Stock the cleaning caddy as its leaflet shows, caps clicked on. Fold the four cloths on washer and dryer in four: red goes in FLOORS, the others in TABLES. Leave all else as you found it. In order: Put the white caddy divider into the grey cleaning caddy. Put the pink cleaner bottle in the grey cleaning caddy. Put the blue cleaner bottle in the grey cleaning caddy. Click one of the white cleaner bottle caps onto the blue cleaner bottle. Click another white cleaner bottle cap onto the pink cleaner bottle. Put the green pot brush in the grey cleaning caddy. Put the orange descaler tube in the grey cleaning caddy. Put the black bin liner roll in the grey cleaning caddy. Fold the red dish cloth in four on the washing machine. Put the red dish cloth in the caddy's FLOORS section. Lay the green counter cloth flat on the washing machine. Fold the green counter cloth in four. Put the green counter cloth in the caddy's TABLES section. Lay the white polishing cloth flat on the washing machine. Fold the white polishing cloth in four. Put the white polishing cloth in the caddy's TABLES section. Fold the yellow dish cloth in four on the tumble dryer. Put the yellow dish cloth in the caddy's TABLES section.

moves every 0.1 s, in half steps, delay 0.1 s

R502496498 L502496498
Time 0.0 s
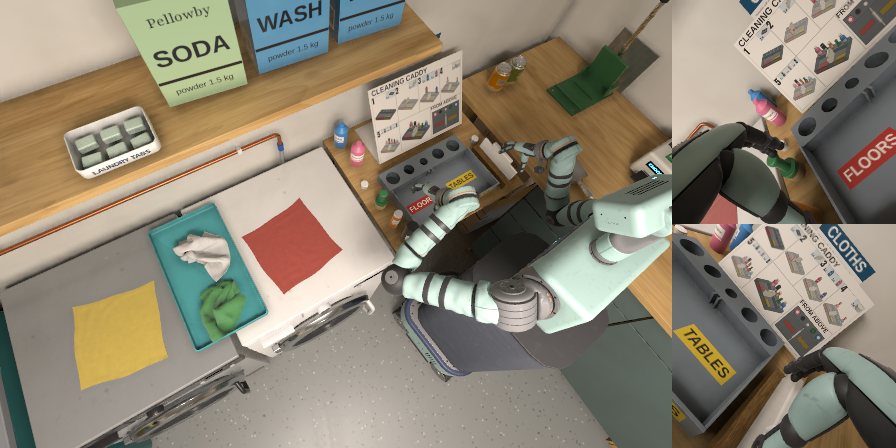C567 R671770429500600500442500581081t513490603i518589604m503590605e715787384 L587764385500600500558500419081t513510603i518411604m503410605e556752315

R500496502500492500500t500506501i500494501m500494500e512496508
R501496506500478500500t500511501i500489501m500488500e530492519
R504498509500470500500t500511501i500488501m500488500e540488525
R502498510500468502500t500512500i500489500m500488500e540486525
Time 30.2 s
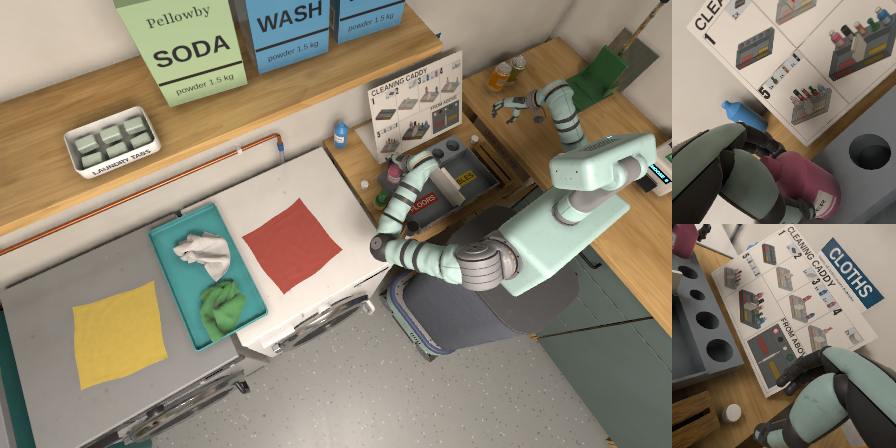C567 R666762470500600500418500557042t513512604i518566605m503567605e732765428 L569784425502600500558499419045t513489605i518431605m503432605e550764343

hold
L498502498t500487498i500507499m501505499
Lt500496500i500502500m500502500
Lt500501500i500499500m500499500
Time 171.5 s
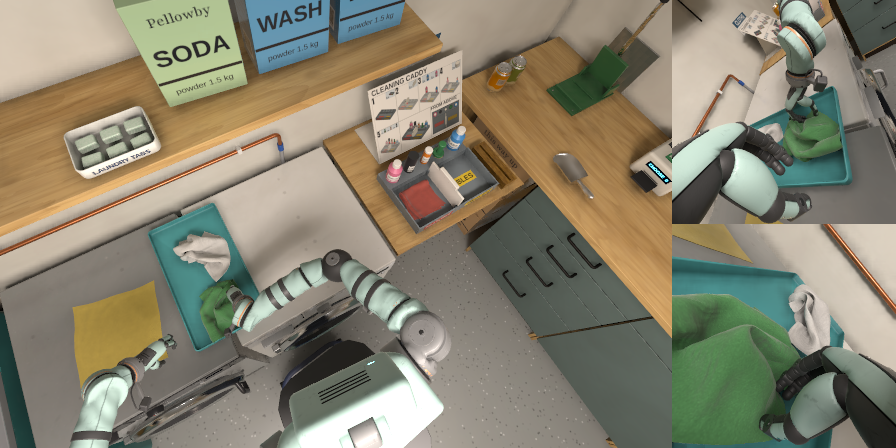C567 R433804309499600501441499581027t512521604i518560606m504560605e513742322 L397765266500600500459500409032t513483605i518438605m503438605e396704176

hold
R504502501t500504500i500496500m500495500
Rt501504500i500494500m500495500
Rt500504500i500494500m500495500
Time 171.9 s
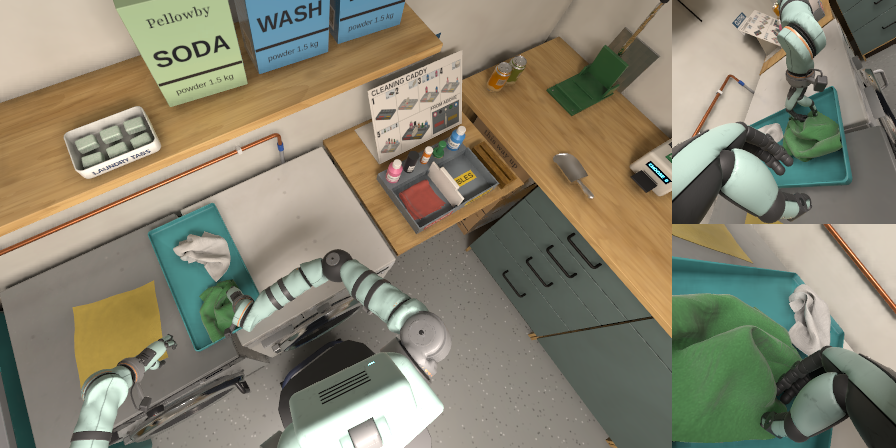C567 R433804309499600501441499581018t512524604i518554605m504554605e513742322 L397765266500600500459500409032t513483605i518438605m503438605e396704176

Rt500504500i500495500m500495500
Rt500505500i500494500m500495500
Rt500505500i500494500m500495500
Rt500505500i500494500m500495500
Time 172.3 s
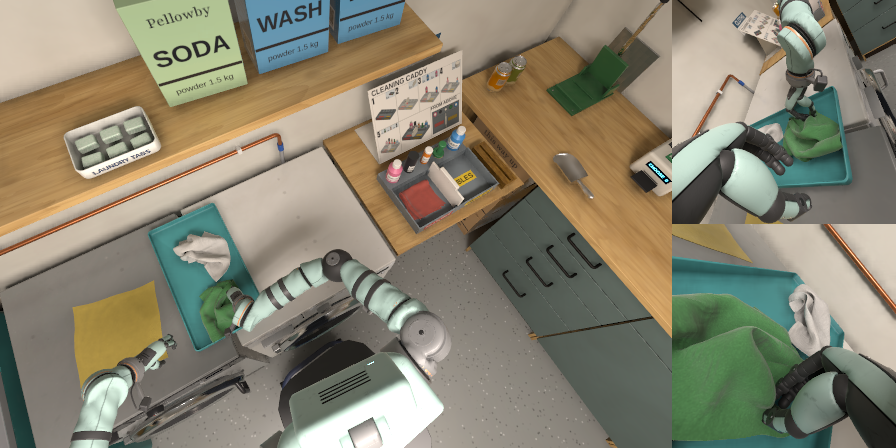C567 R433804309499600501441499581008t512527605i518547606m504548605e513742322 L397765266500600500459500409032t513483605i518438605m503438605e396704176

Rt500505500i500493499m500495500
Rt500505500i500493498m500495500
Rt500506500m500495500
Rt501502499i499498499
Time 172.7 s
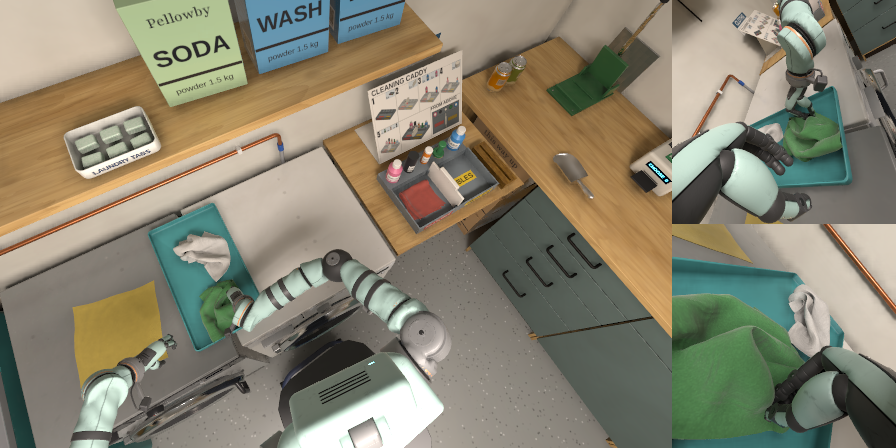C567 R433804309499600501441499581000t512530605i518541605m504543606e513742322 L397765266500600500459500409032t513483605i518438605m503438605e396704176

Rt501508498i499494498m500497499
Rt501512496i498491496m500495497
Rt502514495
hold
Rt502514496
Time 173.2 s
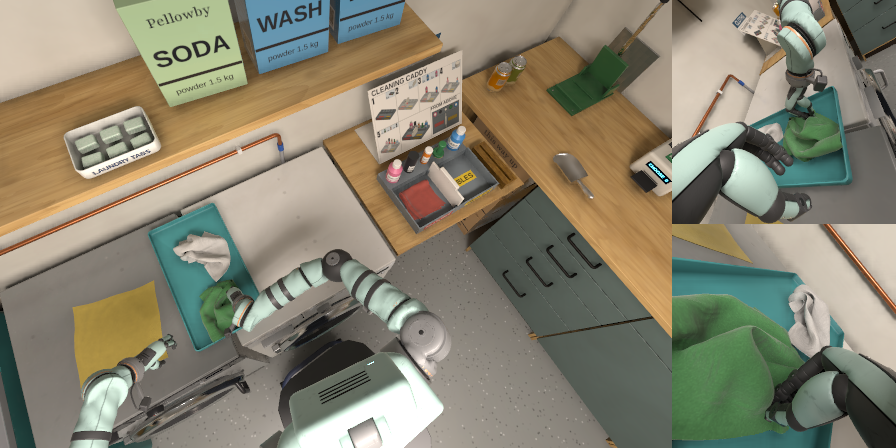C567 R433804309499600501441499581000t512531605i517541605m503541606e513742322 L397765266500600500459500409032t513483605i518438605m503438605e396704176

hold
hold
Ri500490496
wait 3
Ri498495498
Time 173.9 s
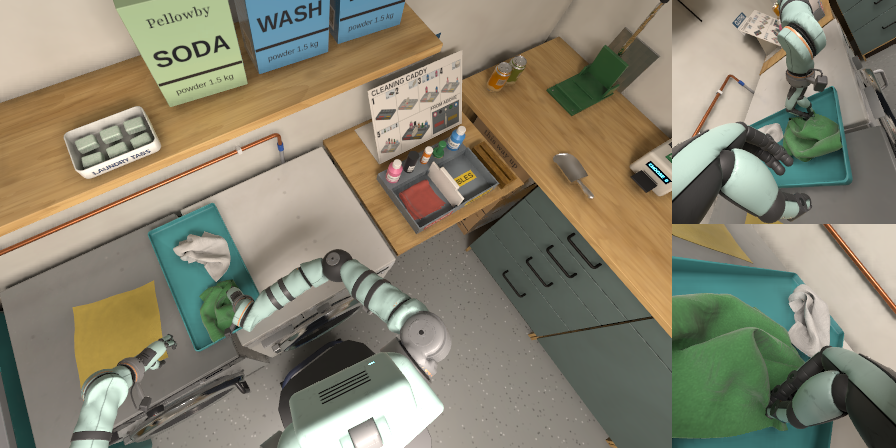C567 R433804309499600501441499581000t512533605i519537604m503542606e513742322 L397765266500600500459500409032t513483605i518438605m503438605e396704176

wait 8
R504494501
R504486499
R504480499
R504478499
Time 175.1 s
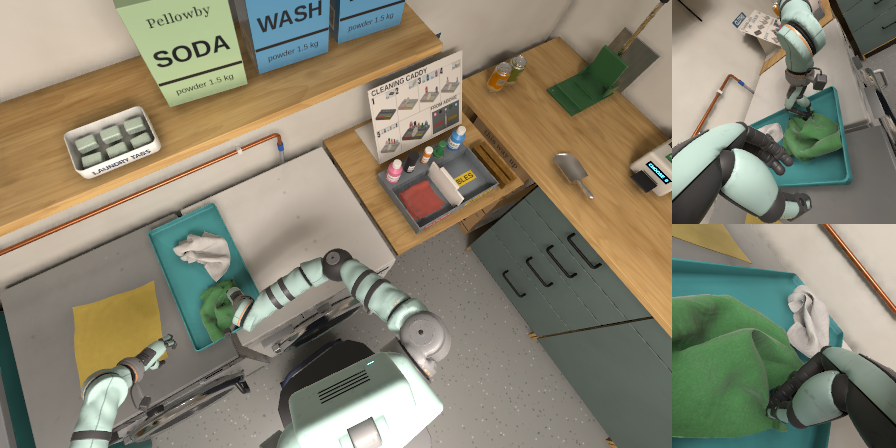C567 R433803309499600501441499581000t512533605i518538604m503541606e513741322 L397765266500600500459500409032t513483605i518438605m503438605e396704176

R504476497
R504476497
R504472499
R504468499
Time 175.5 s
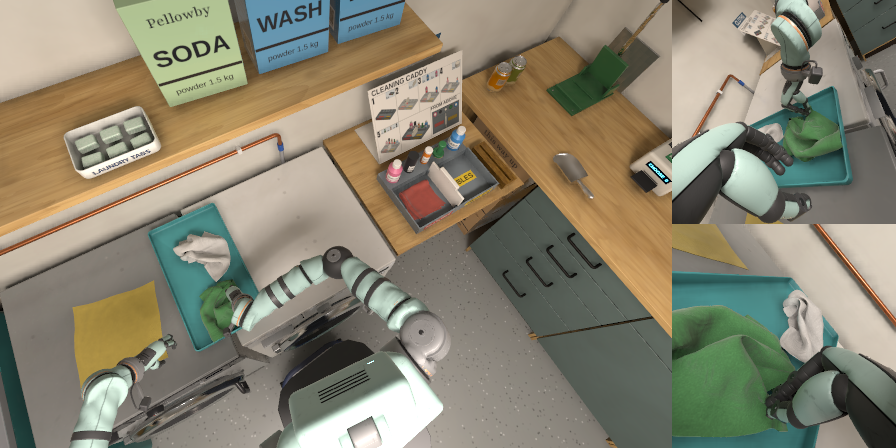C567 R433799309499600501441498581000t512533605i518538604m503541606e513739324 L397765266500600500459500409032t513483605i518438605m503438605e396704176

R506464501
R506464499e497476507
R506464499
R506466499
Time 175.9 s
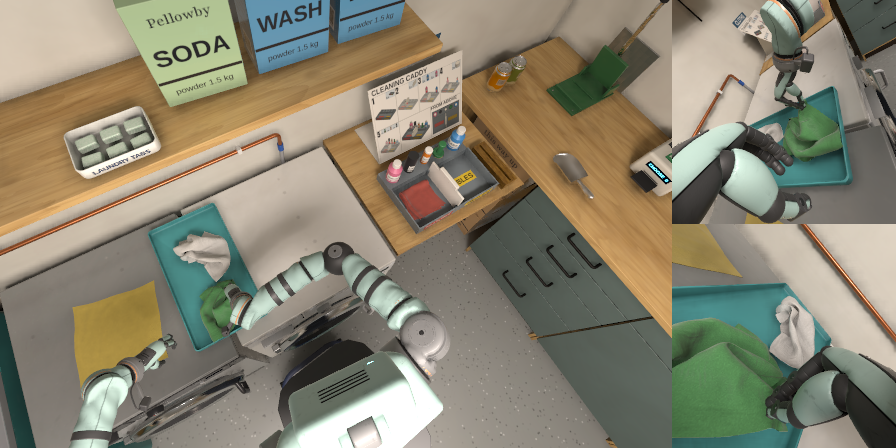C567 R434792309499600501441498581000t512533605i518538604m503541606e513735325 L397765266500600500459500409032t513483605i518438605m503438605e396704176

R504478499
hold
hold
R504498499
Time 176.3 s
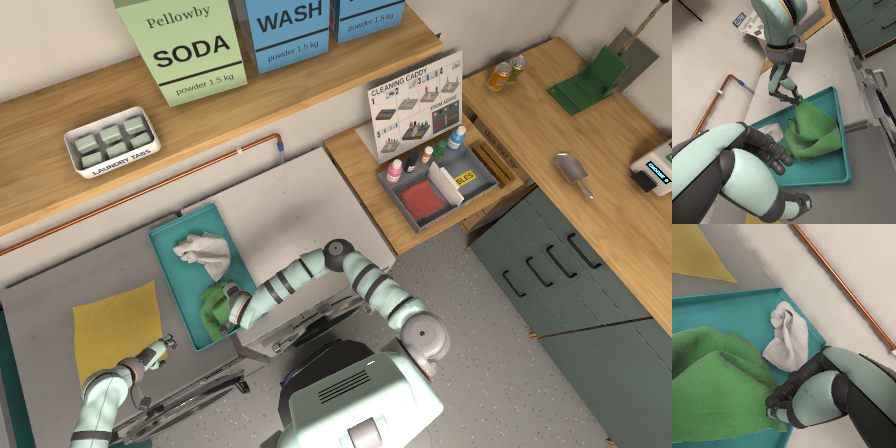C567 R434788309499600501442498581000t512533605i518538604m503541606e513733326 L397765266500600500459500409032t513483605i518438605m503438605e396704176

R504492499
R504462497502500502500
R503428495507500505500
R505414495507502505500
R506412497507502505500
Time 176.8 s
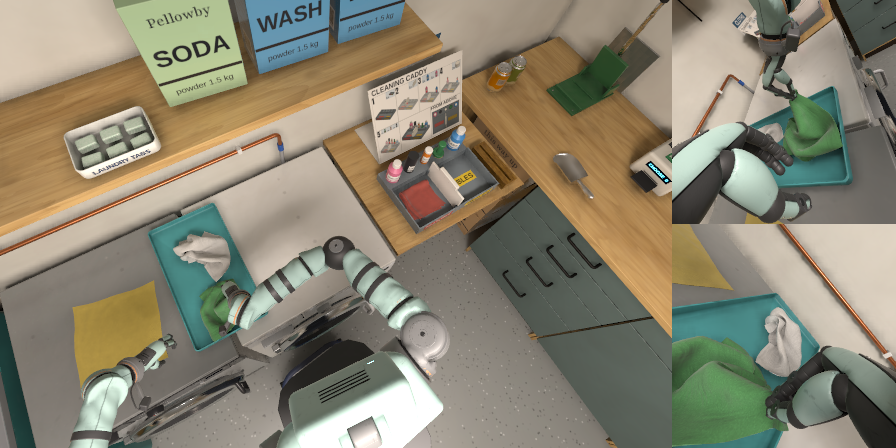C567 R434780309497600504441496581000t512533605i518538604m503541606e513729327 L397765266500600500459500409032t513483605i518438605m503438605e396704176

R504412497507500505500
R503414495507500505500
R505414495505500505500
R506414497505500503500
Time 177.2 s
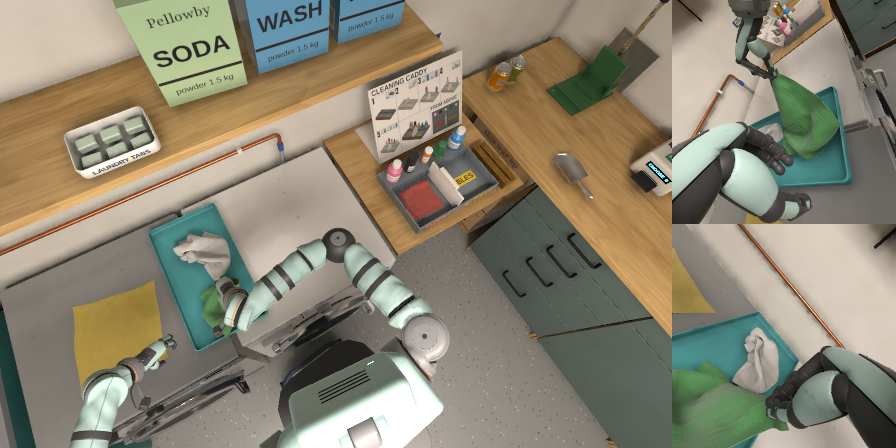C567 R434761308494599509442489581000t512533605i518538604m503541606e512718329 L397765266500600500459500409032t513483605i518438605m503438605e396704176

R511422502507500505500
R515430505509500506500
R518434507509500506500
R518432509509500506500
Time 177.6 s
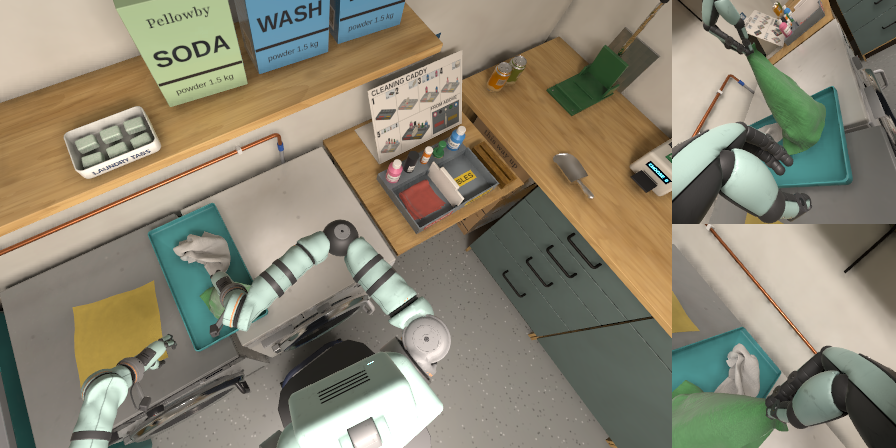C567 R436744309490598514443482580000t512533605i518538604m503541606e513707330 L397765266500600500459500409032t513483605i518438605m503438605e396704176

R518432509509500506500
R518434507509500506500
R518434509509500506500
R518436509509500506500
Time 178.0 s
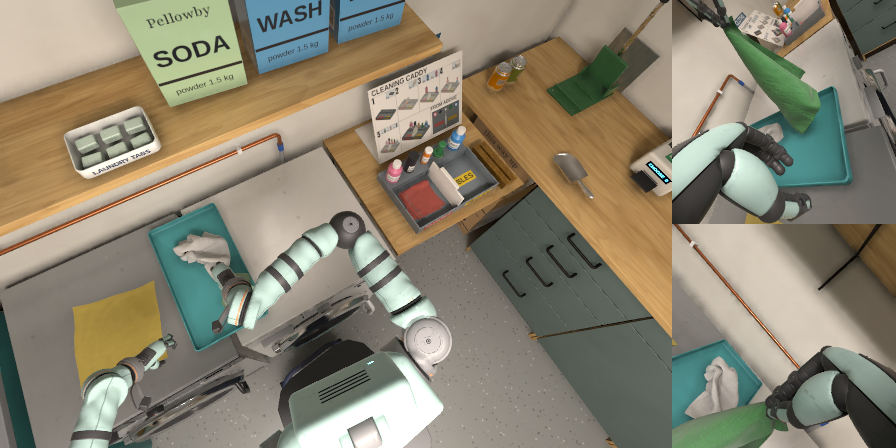C567 R439730311485597521444474578000t512533605i518538604m503541606e517698331 L397765266500600500459500409032t513483605i518438605m503438605e396704176

R525450515507500505500
R535466524505500503500
R538474529505502503500
R539476531
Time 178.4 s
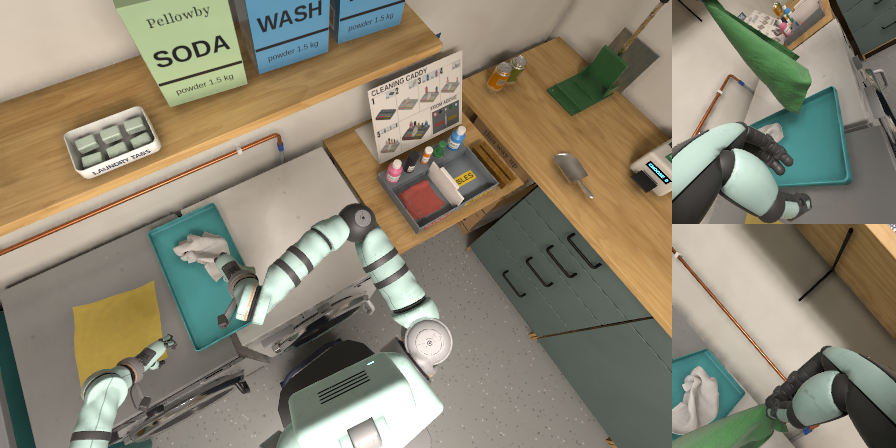C567 R444719315481595526445468577000t512533605i518538604m503541606e523691334 L397765266500600500459500409032t513483605i518438605m503438605e396704176

R538476529502500502500
R538478527504500501500e536506519
R540484529504500501500e538508519
R541492531e543512520
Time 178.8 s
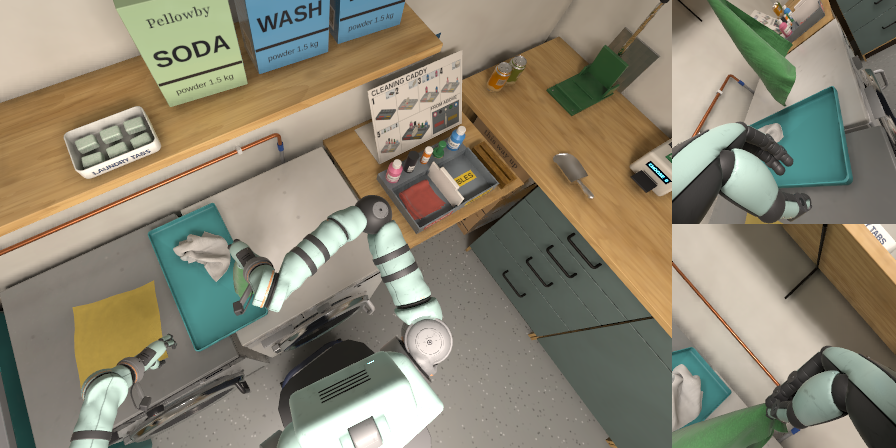C567 R452714321479594529445465576000t512533605i518538604m503541606e531690338 L397765266500600500459500409032t513483605i518438605m503438605e396704176

R543496530
R543500530
R543498532502500502500
R543496530
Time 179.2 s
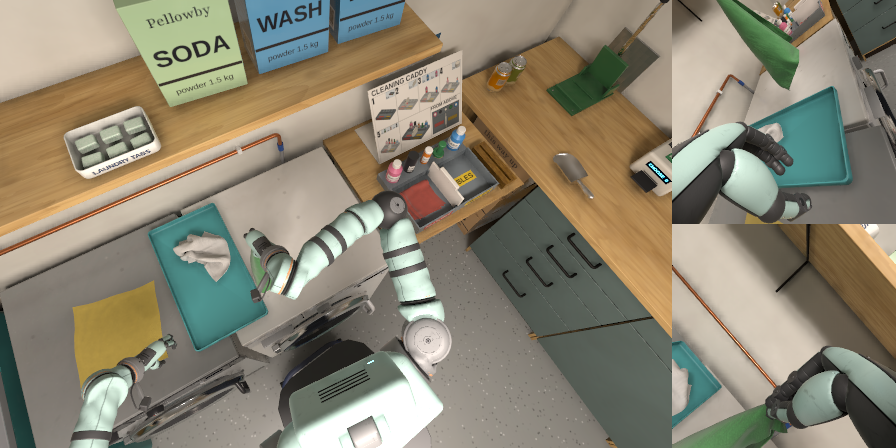C567 R460714328479593529445464576000t512533605i518538604m503541606e542693342 L397765266500600500459500409032t513483605i518438605m503438605e396704176

R543496530
R542498528
R533498522
R525498515
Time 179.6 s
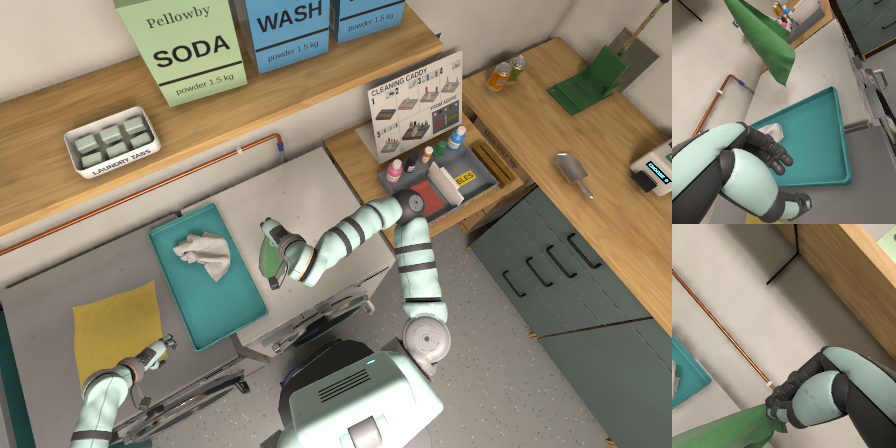C567 R469714335478593530446463575000t512533605i518538604m503541606e553695345 L397765266500600500459500409032t513483605i518438605m503438605e396704175

R521498512
R518498511
R513496506
hold
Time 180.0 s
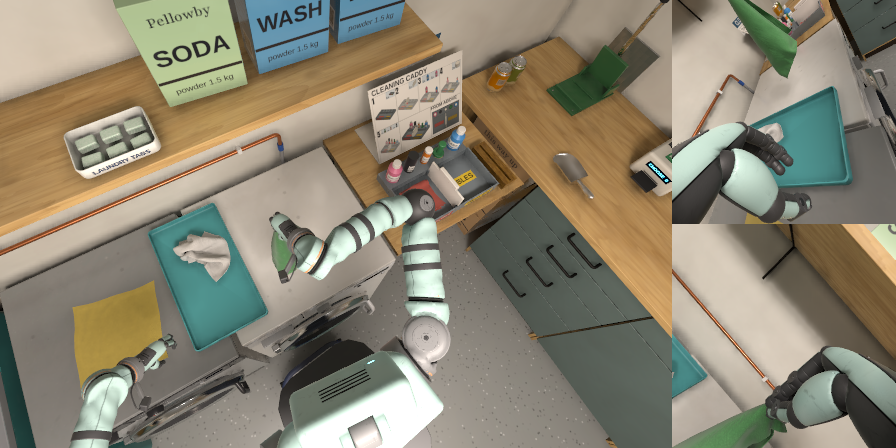C567 R473714339478593530446463575000t512533605i518538604m503541606e559696346 L397765266500600500459500409032t513483605i518438605m503438605e396704176

hold
R502498500
hold
hold
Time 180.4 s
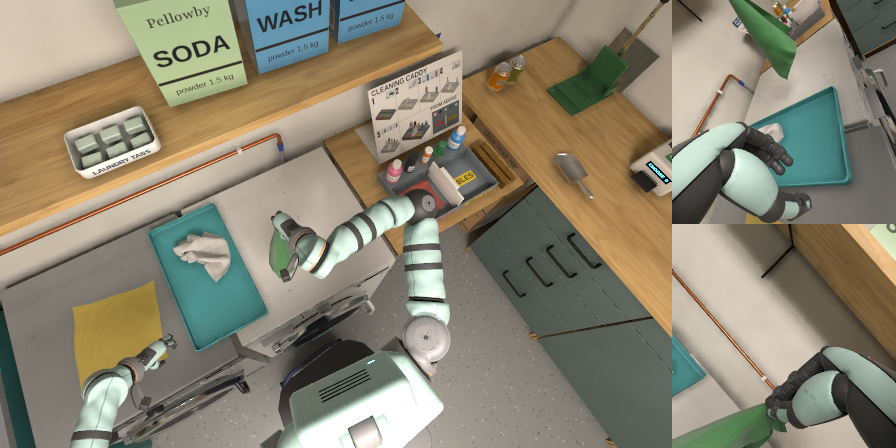C567 R474714339478593530446463575000t512533605i518538604m503541606e559696346 L397765266500600500459500409032t513483605i518438605m503438605e396704176

hold
hold
hold
hold
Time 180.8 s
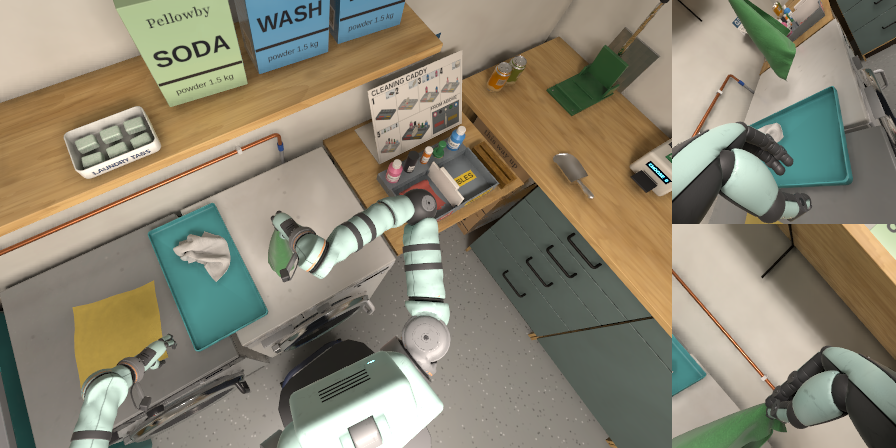C567 R474714339478593530446463575000t512533605i518538604m503541606e559696346 L397765266500600500459500409032t513483605i518438605m503438605e396704176

hold
hold
hold
hold
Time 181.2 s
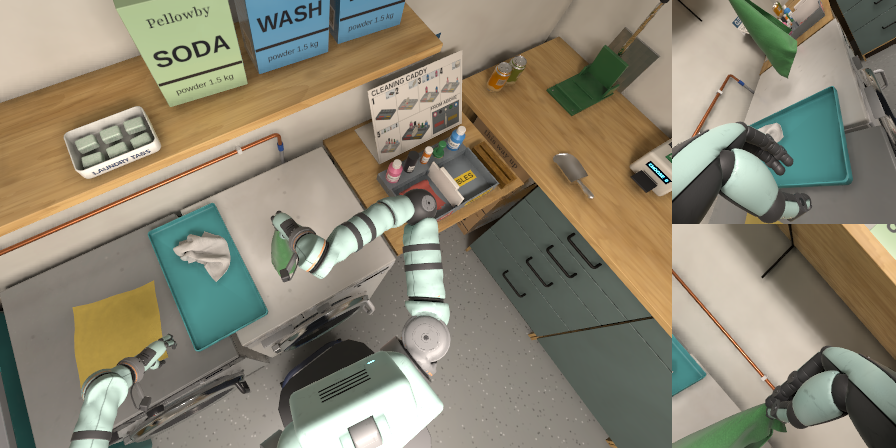C567 R474714339478593530446463575000t512533605i518538604m503541606e559696346 L397765266500600500459500409032t513483605i518438605m503438605e396704176

hold
hold
hold
hold
